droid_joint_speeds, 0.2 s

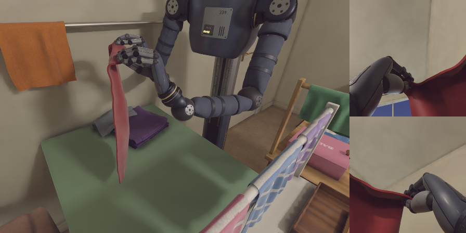R joints 7 21 -40 113 61 67 -88, 497 -178 1320, 86 -45 24, -19 16 97, 0, tips 16 39 125, 22 51 126, 2 47 125, -12 47 122, -28 49 110. L joints 26 2 -26 77 -9 46 33, 608 -32 1320, 64 -73 25, 19 -16 -97, 0, tips 14 -42 125, 22 -53 126, 1 -50 127, -12 -47 122, -28 -49 109. Torso joints 923. Base. Camera 926 353 1441, -70 -48 -53, -57 82 3

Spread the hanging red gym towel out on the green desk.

[0.25, 0.04, 0.03, -0.19, 0.30, -0.19, 0.26, 1.00, 0.000, 0.000, 0.000, 0.000, 0.000, 0.000, 0.000, 0.000, 0.000, 0.000, 0.000, 0.000, 0.000, 0.000, 0.000, 0.06, -0.07, 0.13, -0.09, -0.03, -0.18, -0.17, 1.00, 0.000, 0.000, 0.000, 0.000, 0.000, 0.000, 0.000, 0.000, 0.000, 0.000, 0.000, 0.000, 0.000, 0.000, 0.000, 0.002, 0.000, 0.000, 0.00]
